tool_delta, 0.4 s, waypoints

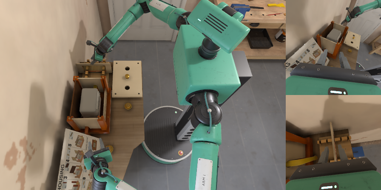R -305 1120 817, -56 83 -2, -5 -1 100, 32. L -181 916 196, -29 53 79, 94 0 35, 40. Base. Camera 1283, 4 90 44, 100 -5 0

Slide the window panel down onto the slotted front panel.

R483501551500502503500 L500500500 B500500500
